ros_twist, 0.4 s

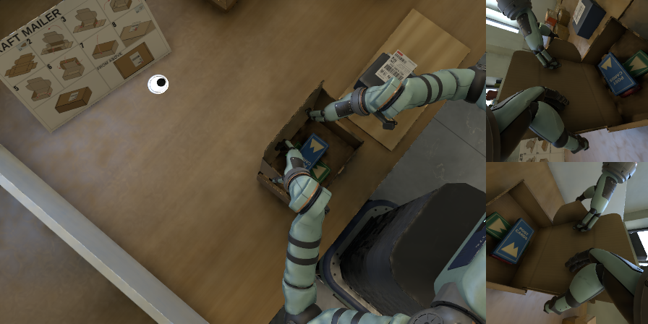R 517 -70 191, 43 -22 -88, 45 89 0, 67, tips 13 -1 105, 18 79 106, 3 79 106. L 515 118 190, 42 23 -88, -48 88 0, 65, tips 13 -1 104, 18 -79 105, 3 -78 105. Base. Camera 417 379 1422, 13 -17 -98, -77 -64 0

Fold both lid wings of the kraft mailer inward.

right_twist: {linear: {x: -0.004, y: -0.024, z: 0.039}, angular: {x: 0.00, y: 0.01, z: 0.30}}
right_gripper: {position: 0.063}
right_thumb: {thumb_x: -0.003, thumb_y: 0.003, thumb_z: 0.001}
right_index: {index_x: 0.000, index_y: -0.004, index_z: 0.001}
right_middle: {middle_x: 0.002, middle_y: -0.004, middle_z: -0.001}
left_twist: {linear: {x: -0.005, y: 0.027, z: 0.038}, angular: {x: -0.01, y: 0.01, z: -0.33}}
left_gripper: {position: 0.067}
left_thumb: {thumb_x: 0.002, thumb_y: 0.003, thumb_z: 0.002}
left_index: {index_x: 0.000, index_y: 0.000, index_z: 0.000}
left_middle: {middle_x: 0.001, middle_y: -0.002, middle_z: 0.000}
cmd_vel: {linear: {x: 0.000, y: 0.000}, angular: {z: 0.000}}
